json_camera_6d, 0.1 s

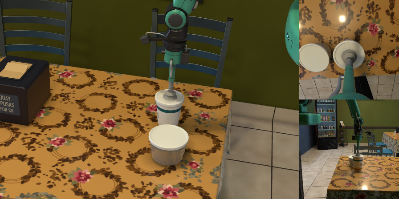R 64 -8 1562, -4 84 54, 20 -52 83, 40. Camera 949, 4 -84 -53
{"arm": {"position": [0.064, -0.008, 1.562], "rotation": [-0.978, -0.146, 0.150, 0.204, -0.517, 0.831], "gripper": 0.040}}

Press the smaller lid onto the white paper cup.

{"arm": {"position": [0.065, -0.020, 1.555], "rotation": [-0.978, -0.148, 0.148, 0.204, -0.517, 0.831], "gripper": 0.040}}
